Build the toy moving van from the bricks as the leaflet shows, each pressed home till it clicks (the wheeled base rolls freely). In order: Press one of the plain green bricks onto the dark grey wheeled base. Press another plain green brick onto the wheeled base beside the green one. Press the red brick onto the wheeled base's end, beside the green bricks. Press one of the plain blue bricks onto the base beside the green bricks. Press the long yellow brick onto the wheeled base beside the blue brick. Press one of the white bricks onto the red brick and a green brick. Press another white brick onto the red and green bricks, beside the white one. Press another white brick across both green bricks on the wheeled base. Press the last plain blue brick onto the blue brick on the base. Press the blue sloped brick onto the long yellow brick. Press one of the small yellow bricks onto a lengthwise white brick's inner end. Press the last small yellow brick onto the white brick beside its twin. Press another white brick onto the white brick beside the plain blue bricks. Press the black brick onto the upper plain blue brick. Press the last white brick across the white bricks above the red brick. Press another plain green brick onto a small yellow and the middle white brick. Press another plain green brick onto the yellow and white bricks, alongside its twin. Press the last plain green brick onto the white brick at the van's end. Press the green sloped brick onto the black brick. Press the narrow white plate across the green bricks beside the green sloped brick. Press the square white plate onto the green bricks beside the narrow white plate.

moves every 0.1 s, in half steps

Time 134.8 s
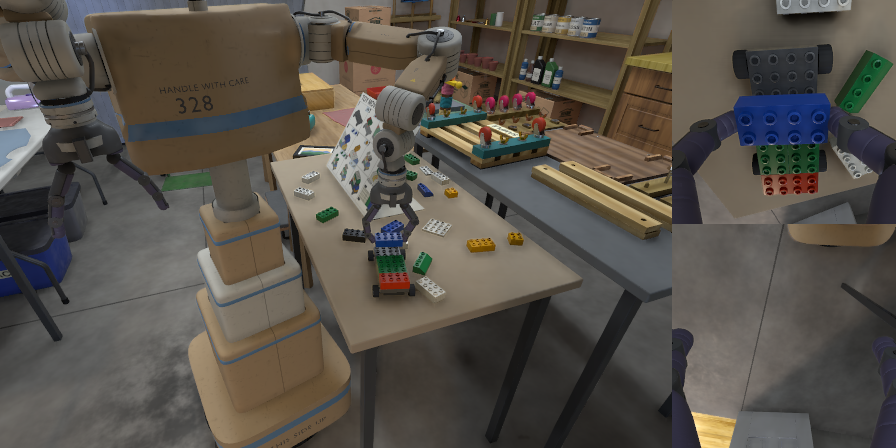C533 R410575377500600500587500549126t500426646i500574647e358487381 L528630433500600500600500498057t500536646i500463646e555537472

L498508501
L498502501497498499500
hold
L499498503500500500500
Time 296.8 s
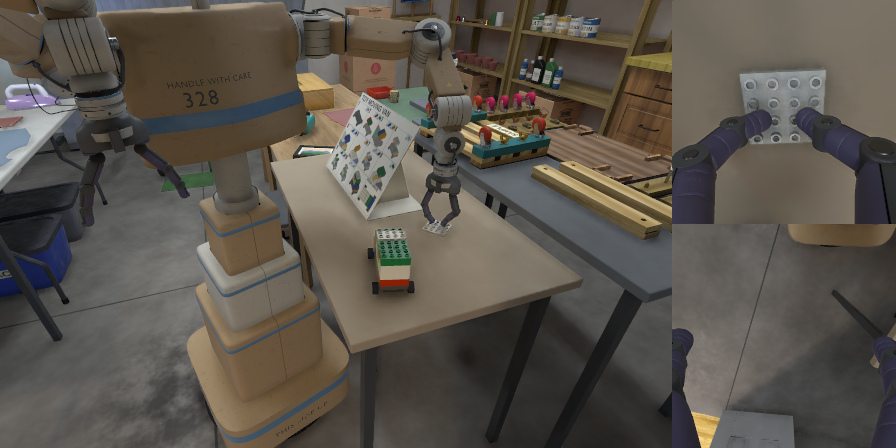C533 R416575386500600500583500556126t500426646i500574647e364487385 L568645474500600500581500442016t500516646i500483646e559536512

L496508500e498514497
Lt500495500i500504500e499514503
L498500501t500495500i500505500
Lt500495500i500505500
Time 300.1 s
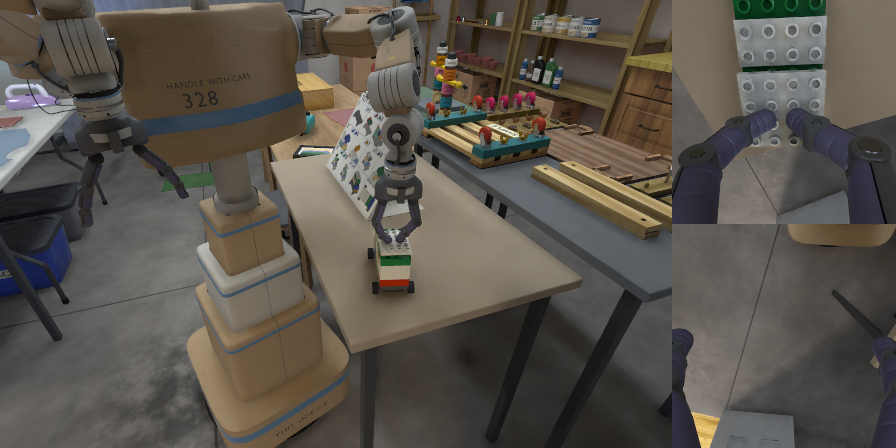C533 R416575385500600500583500556126t500426646i500574647e364487386 L528616414500600500600500500006t500509646i500487647e531526464

L501508506
L498504504
hold
L500500504t500491497i500515494
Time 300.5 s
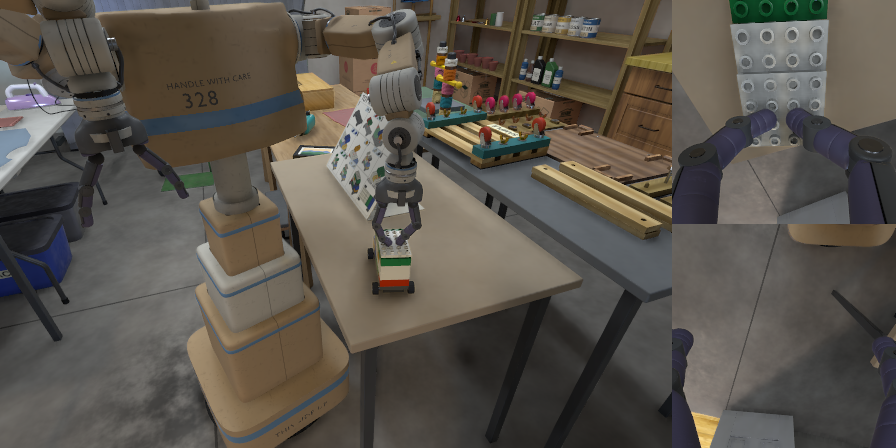C533 R416575385500600500583500556126t500426646i500574647e364487386 L528618414499600500600501500006t500510646i500487647e531527465

L502500503t500489495i500517492
Lt500487495i500520491
L500504504t500486493i500523489
L500514504t500484492i500525487
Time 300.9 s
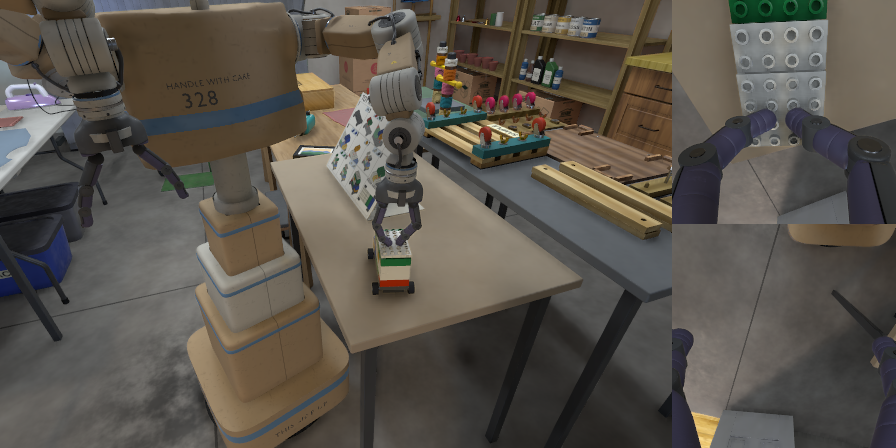C533 R416575385500600500583500556126t500426646i500574647e364487385 L528618414499600500600501500006t500509646i500487647e531527465

L498526505t500483491i500527486
L498532505
L499534507503500501500
L500522509
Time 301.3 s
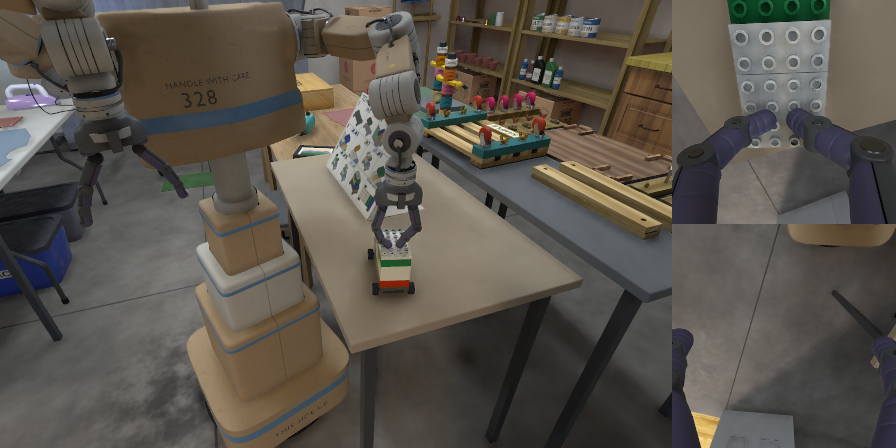C533 R416575386500600500583500556126t500426646i500574647e364487385 L528619414499600499600501500006t500510645i500487646e530529464

L500506509
L499504507
hold
hold
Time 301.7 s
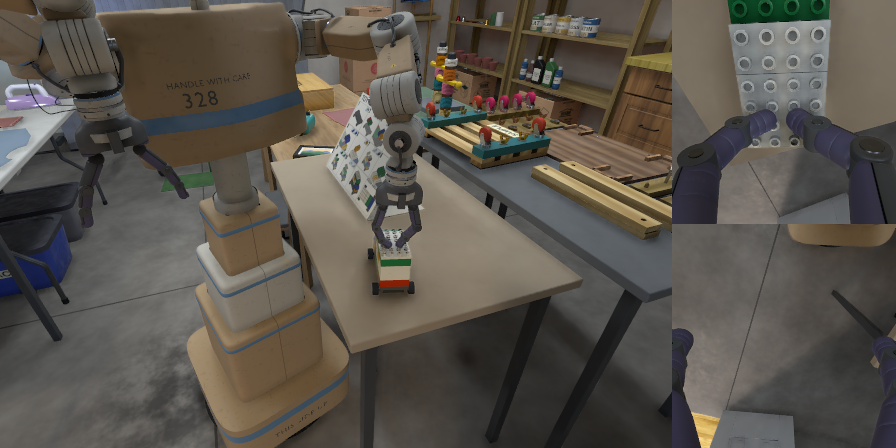C533 R416575385500600500583500556126t500426646i500574647e364487385 L528619414498600500600502500006t500510645i500487646e531528464

hold
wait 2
L500502504
L500498504t500488495i500520491
Lt500498499i500507497
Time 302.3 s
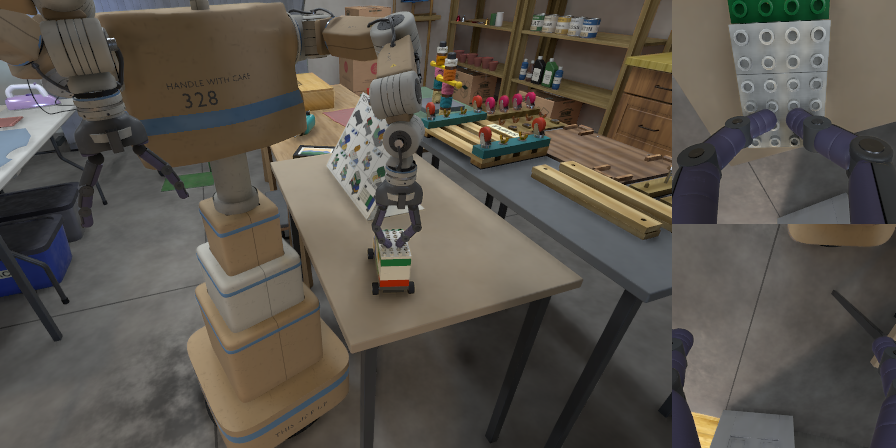C533 R416575385500600500583500556126t500426646i500574647e364487385 L528619414498600500600502500006t500510645i500487647e531528464

L500494504t500506501i500498500
L499482507t500507501i500497500
L499466510t500510501i500494500
L497446523t500518500i500483500e513460515
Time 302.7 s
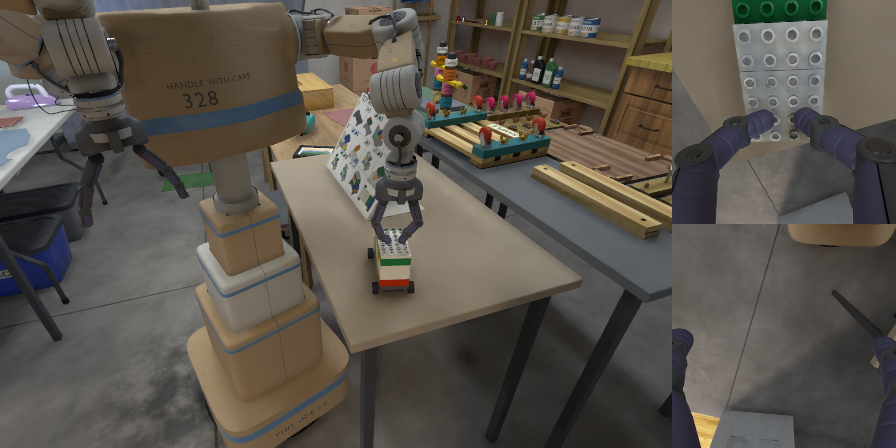C533 R416575385500600500583500556126t500426646i500574647e364487386 L528616415499600500600501500015t500516646i500485646e532526465

L493430536t500522500i500477500e523440528
L490418556e530424545
L487416570e532424556
L487422570e523430553
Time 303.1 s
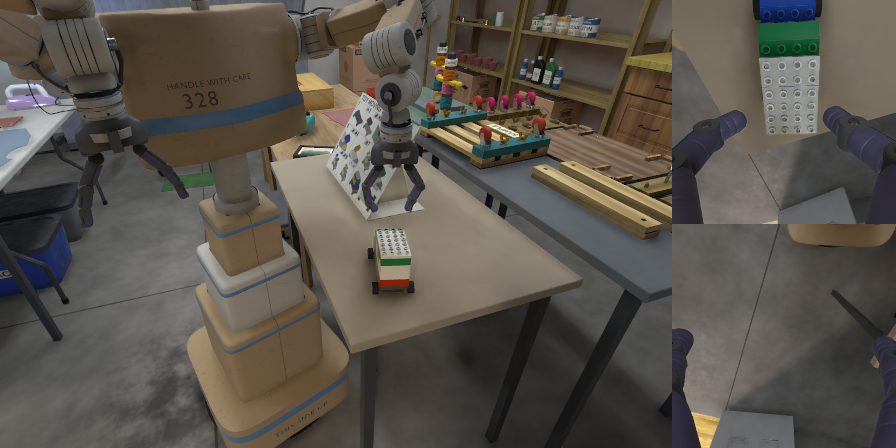C533 R416575385500600500583500556126t500426646i500574647e364487386 L526602423499600500600501500055t500537646i500465647e539511475

L489440554e511448540
L494464533
hold
L499496503
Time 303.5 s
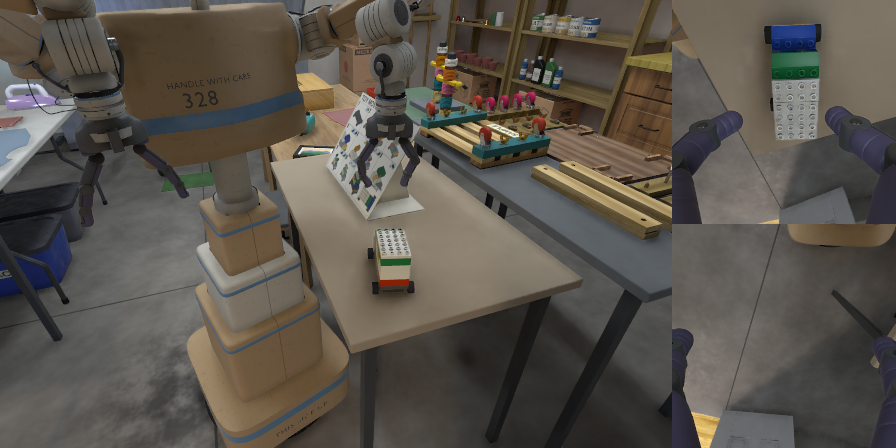C533 R416575386500600500583500556126t500426646i500574647e364487385 L525592432499600500600501500060t500538646i500462646e541503481

hold
hold
hold
hold
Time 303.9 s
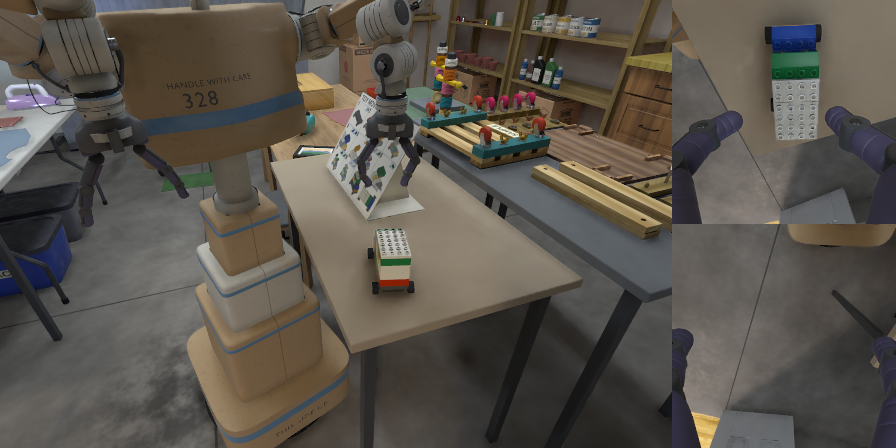C533 R416575386500600500583500556126t500426646i500574647e364487386 L525591432498600500600502500060t500538646i500462646e541503481

hold
hold
hold
hold
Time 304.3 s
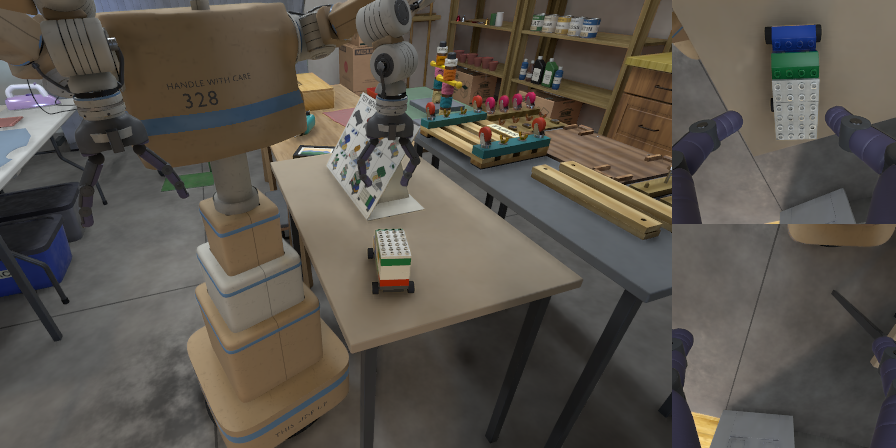C533 R416575386500600500583500556126t500426646i500574647e364487386 L525591432498600500600502500060t500538646i500462646e540503481

hold
hold
hold
hold
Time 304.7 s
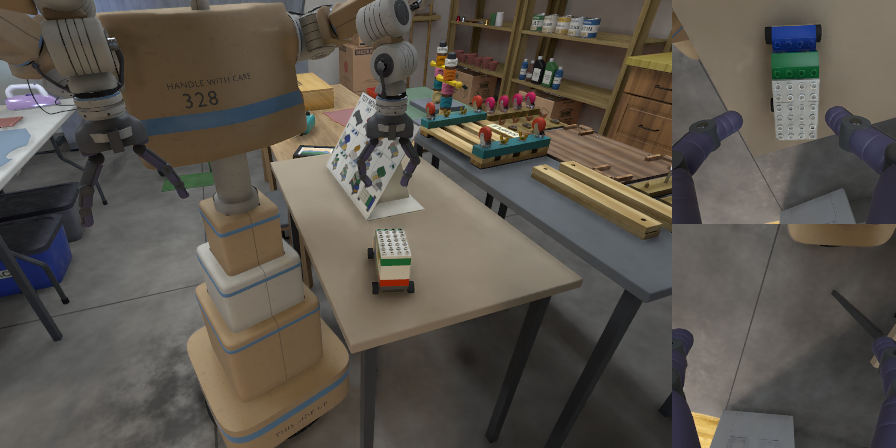C533 R416575386500600500583500556126t500426646i500574647e364487386 L525591432498600500600502500060t500538646i500462646e540503481

done
